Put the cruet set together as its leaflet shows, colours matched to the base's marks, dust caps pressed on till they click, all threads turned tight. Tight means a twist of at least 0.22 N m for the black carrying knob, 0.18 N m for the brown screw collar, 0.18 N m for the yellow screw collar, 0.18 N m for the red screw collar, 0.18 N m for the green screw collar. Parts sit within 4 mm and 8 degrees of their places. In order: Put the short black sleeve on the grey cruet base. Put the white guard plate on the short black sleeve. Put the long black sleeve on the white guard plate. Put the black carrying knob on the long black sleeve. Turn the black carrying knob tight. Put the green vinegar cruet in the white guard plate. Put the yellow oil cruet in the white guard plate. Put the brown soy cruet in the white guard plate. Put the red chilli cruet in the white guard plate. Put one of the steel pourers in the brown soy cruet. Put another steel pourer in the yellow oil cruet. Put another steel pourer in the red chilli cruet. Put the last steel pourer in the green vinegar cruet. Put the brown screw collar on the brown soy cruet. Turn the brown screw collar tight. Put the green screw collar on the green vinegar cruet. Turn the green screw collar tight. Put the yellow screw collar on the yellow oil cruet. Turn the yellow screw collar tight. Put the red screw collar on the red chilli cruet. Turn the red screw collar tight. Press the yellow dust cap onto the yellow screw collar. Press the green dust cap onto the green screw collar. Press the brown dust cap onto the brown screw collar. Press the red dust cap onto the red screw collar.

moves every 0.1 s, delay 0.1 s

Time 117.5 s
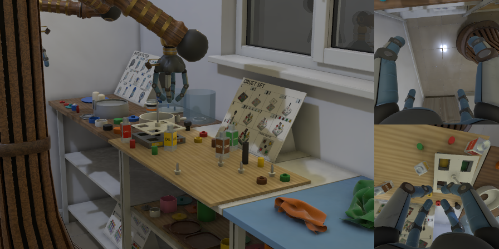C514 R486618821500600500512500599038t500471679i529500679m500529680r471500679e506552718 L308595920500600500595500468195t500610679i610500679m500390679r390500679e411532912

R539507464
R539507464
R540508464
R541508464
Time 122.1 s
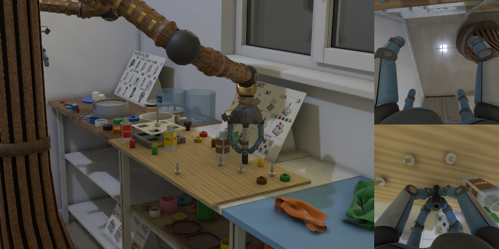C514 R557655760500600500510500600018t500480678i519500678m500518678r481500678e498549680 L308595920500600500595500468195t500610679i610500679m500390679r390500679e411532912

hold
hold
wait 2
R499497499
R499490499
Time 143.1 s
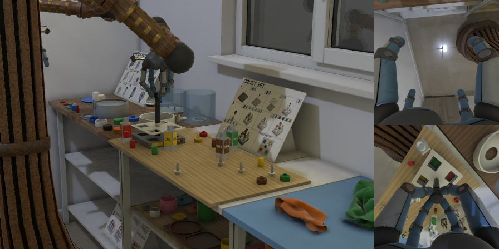C514 R470616836500600500593500537030t500475677i525500678m501524678r475500677e494565736 L308595920500600500595500468195t500610679i610500679m500390679r390500679e411532912

R498501498500548499500e473525502
R498501498500548500500
R499501498500548500500e472522504
R499501498500548499500
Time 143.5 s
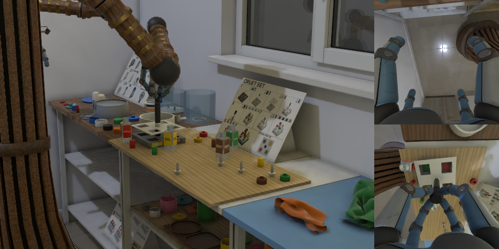C514 R470616836499600500593501464030t500475677i525500678m501524678r475500677e482576737 L308595920500600500595500468195t500610679i610500679m500390679r390500679e411532912

R498501498500545499500e477515505
R498501498500529499500
Rm498487494r513498494
R499501498500501500500
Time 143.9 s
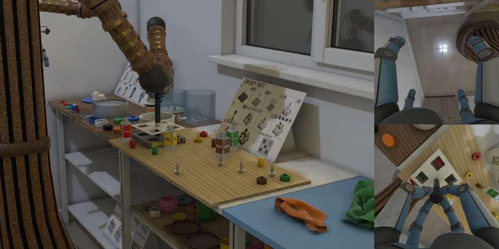C514 R470616836500600500562500422030t500475677i525499678m501524678r476500677e472583738 L308595920500600500595500468195t500610679i610500679m500390679r390500679e411532912

hold
R499499498500500500500
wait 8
Rt500505498i493500497m499493497r507499497
Rt500499500i499500500m500499500r501500500
Ri501500500m500501500r499500500
Rt500499500i501500500m500502500r498500500
Rt500498499i502500499m500502499r498500499
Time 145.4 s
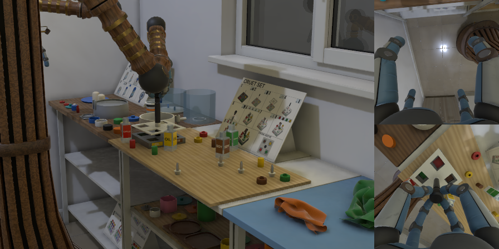C514 R470616836500600500562500422033t500473678i527499679m501525679r474500678e472583738 L308595920500600500595500468195t500610679i610500679m500390679r390500679e411532912

Rt500497500i502500500m500503500r497500500
Ri502500500
Rt500500501
R500500499500488500500i502500500m500503500r498500500
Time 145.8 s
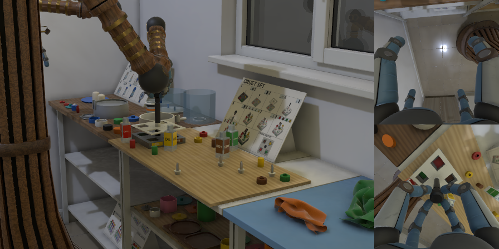C514 R469616836500600500562500422038t500470677i529499678m501528678r472500678e472583738 L308595920500600500595500468195t500610679i610500679m500390679r390500679e411532912

R500500499500466500500t500499500i502500500m499503500r498500500e522486498
R500500499500452500500t500498500i502501500m499503500r497500500
R500500498500448500500t500498501i502501501r498500501e534475497
R500499498500447501500
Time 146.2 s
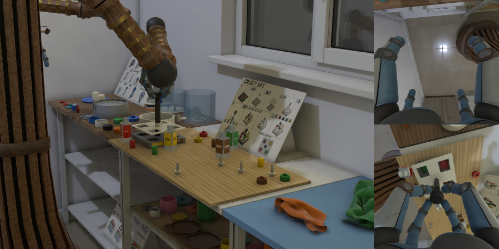C514 R469617836501600500594499465042t500469678i531500678m500531678r469500678e479578737 L308595920500600500595500468195t500610679i610500679m500390679r390500679e411532912

R500499498500447501500t500499501r499500501e532471499
R499499499500447501500
R500499499500448501500e528470503
R500499499500448501500
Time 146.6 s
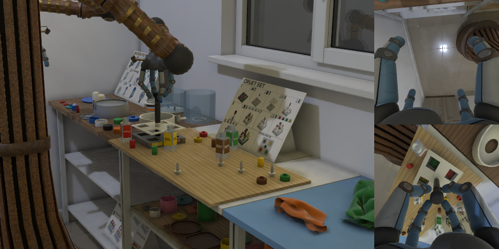C514 R469617836501600500593499536044t500468679i532500679m500532678r468500679e493566736 L308595920500600500595500468195t500610679i610500679m500390679r390500679e411532912

R500498499500448501500e525469505
R499498499500448501500
R500499498500448500500
R500499498500448500500e518470507
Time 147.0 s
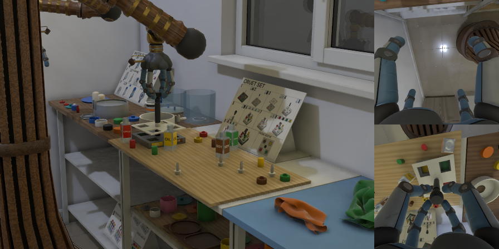C514 R469617836500600500539500592044t500468679i532500679m500532678r468500679e504552738 L308595920500600500595500468195t500610679i610500679m500390679r390500679e411532912

R500499499500449501500
R500499499500450501500
R499499499500450501500e512472510
R499499499500450500500
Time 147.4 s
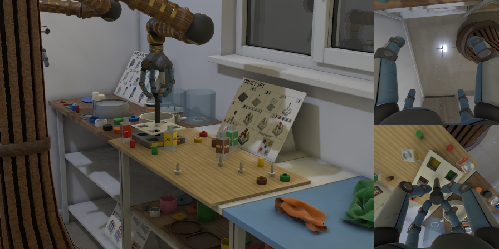C514 R469617836500600500453500588044t500468679i532500679m500532678r468500679e511540740 L308595920500600500595500468195t500610679i610500679m500390679r390500679e411532912

R500499498500450500500
R499499498500450500500e508476509
R499498499500451500500
R500499498500451500500e506475511
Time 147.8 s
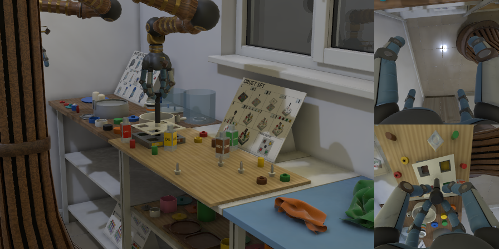C514 R469617836501600500408500539044t500468679i532500679m500532678r468500679e516528744 L308595920500600500595500468195t500610679i610500679m500390679r390500679e411532912

R500499499500451500500
R499499499500452501500
R500499498500453501500
R500499498500453500500e503478510
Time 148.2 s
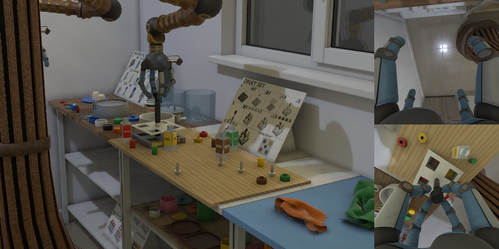C514 R469617836500600500410500457044t500468679i532500679m500532678r468500679e518518748 L308595920500600500595500468195t500610679i610500679m500390679r390500679e411532912

R500499499500452500500
R499499499500452500500
R500499498500453500500
R500499498500453500500e501482508
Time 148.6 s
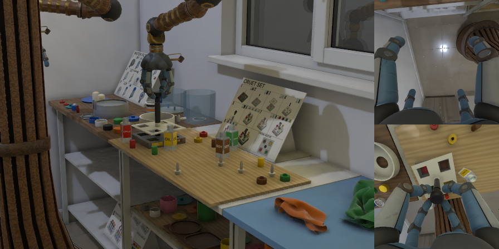C514 R469617836500600500462500407044t500468679i532500679m500532678r468500679e519509752 L308595920500600500595500468195t500610679i610500679m500390679r390500679e411532912

R500499499500452500500
R499499499500452500500
R499499498500457500500e500486506
R500499498500475500500
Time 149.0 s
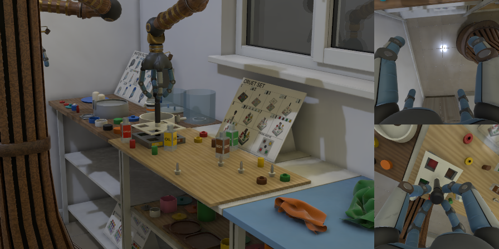C514 R469617836500600500534500406044t500468679i532500679m500532678r468500679e519502756 L308595920500600500595500468195t500610679i610500679m500390679r390500679e411532912

hold
hold
hold
hold
R499499499
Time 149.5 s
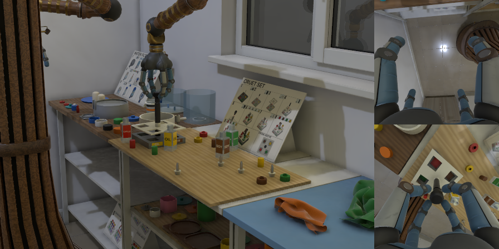C514 R470617836500600500546500411044t500468679i532500679m500532678r468500679e519499757 L308595920500600500595500468195t500610679i610500679m500390679r390500679e411532912

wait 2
R499500499t500501500i499500500
Rt500506500i494500500m500496500r505500500
hold
Rt500505500i494500500r505500500
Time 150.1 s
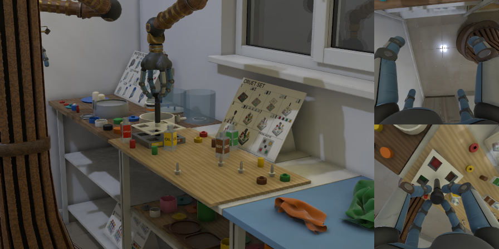C514 R469617836500600500546500411039t500471679i529500679m500530679r470500679e519499758 L308595920500600500595500468195t500610679i610500679m500390679r390500679e411532912

Rt500501499i498500499r501500499
Rt500504498i494500497m500496498r505500498
Rt500507497i490500495m500491496r509500496
Rt500505498i492500496m500494497r506500497
Rt500505498i491500496m500493497r506500497
Rt500505497i490500495m500491496r508500496
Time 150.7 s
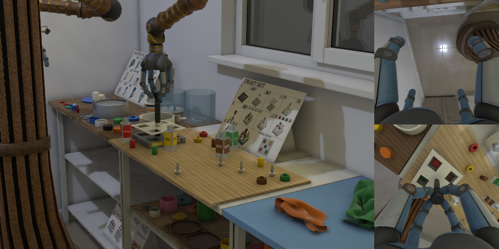C514 R469617836500600500546500411032t500476678i526500679m500527678r475500678e519499758 L308595920500600500595500468195t500610679i610500679m500390679r390500679e411532912

Rt500506497i489500495
R499498498500513500500
R499498498500533500500
R499498498501544500500t500507497i488501494m500490495r509500496e500514494
R499498498501548500500t500508496i486501493m500489494r510500495
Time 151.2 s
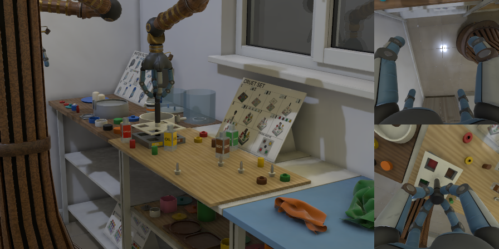C514 R469617836500600500524500403032t500476678i526500679m500527678r475500677e519502756 L308595920500600500595500468195t500610679i610500679m500390679r390500679e411532912

R499498498500549500500t500509495i484501492m500486493r512500494
R499498498500548500500m499487494e499517493
R499498498500548500500r512499494
R499498498500548500500
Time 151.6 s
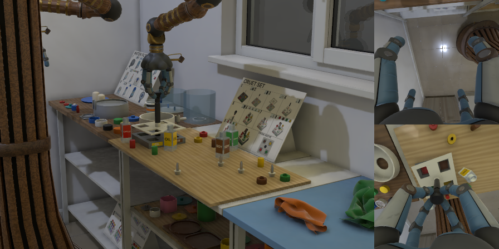C514 R470617836500600500445500417031t500476678i526499678m501526677r475500677e519509752 L308595920500600500595500468195t500610679i610500679m500390679r390500679e411532913

R498498498500548500500e497519494
R498498499501549500500
R498498499501549500500
R498498499500548500500e495522493
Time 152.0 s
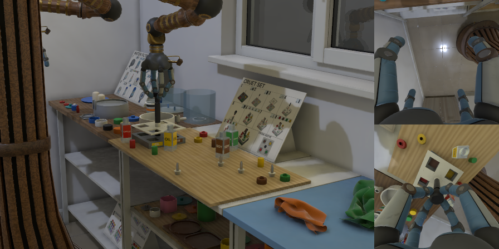C514 R470617836500600500403500477031t500475678i525499678m500526677r475499677e518518748 L308595920500600500595500468195t500610679i610500679m500390679r390500679e411532913

R498498499500548500500
R498498499500549500500e494522493
R498498499500549500500
R498498499501550500500
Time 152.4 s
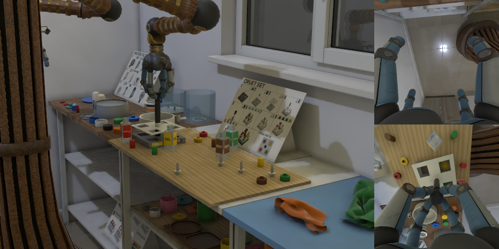C514 R470617836500600500413500549031t500475678i525499678m500526677r475499677e516528744 L308595920500600500595500468195t500610679i610500679m500390679r390500679e411532913

R498498499501551500500t500510495i485503492m500489494e490525492
R499498499500551500500
R499498499500550500500
R498498499501550500500e486527494
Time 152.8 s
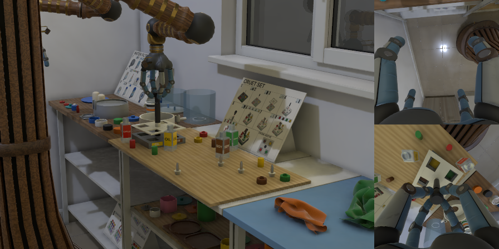C514 R470617836500600500473500596031t500475678i525500678m500526677r475499677e511539741 L308595920500600500595500468195t500610679i610500679m500390679r390500679e411532913

R499498499501552500500
R499498499500553500500
R499498500500553500500e480528498
R499498500500553499500
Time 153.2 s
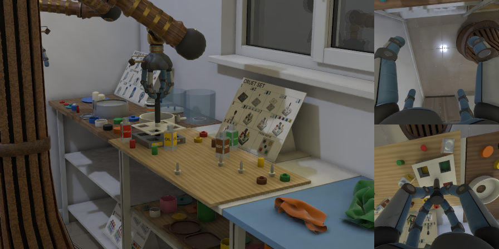C514 R469617836500600500550501587031t500476678i525500678m500526677r475500677e504553738 L308595920500600500595500468195t500610679i610500679m500390679r390500679e411532912

R499498499500553499500e477529498
R499498499501553499500
R500499499501553499500e473528500
R500499499500553500500
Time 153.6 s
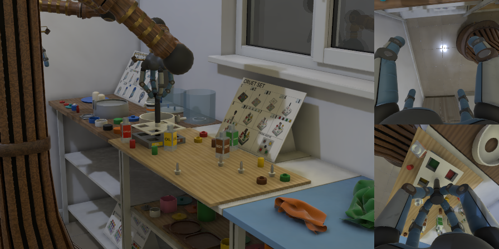C514 R469617836500600500597500523031t500476678i525500678m500526677r475500677e493566736 L308595920500600500595500468195t500610679i610500679m500390679r390500679e411532912

R500498499500553500500e470525503
R500498498500553499500
R499499498500553499500e470522505
R499499498500553499500e474518506
